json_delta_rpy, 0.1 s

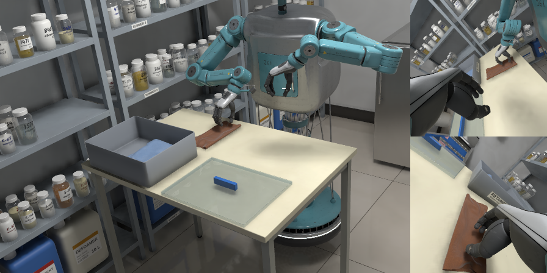R 337 -159 44, 7 -2 -100, 94 -34 7, 40, tips 15 19 125, 21 74 126, 4 74 126. L 402 175 263, 3 -8 -100, -33 94 -9, 30, tips 15 -24 125, 21 -69 126, 4 -69 126. Base. Camera 1858 1116 953, -66 -61 -44, -63 76 -12

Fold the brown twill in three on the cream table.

{"right": {"position": {"x": 0.9, "y": 3.9, "z": 1.4}, "rotation": {"roll": 0.2, "pitch": -0.2, "yaw": -1.8}, "grip": 0.43, "thumb": {"thumb_x": 0.0, "thumb_y": -0.9, "thumb_z": -0.1}}}
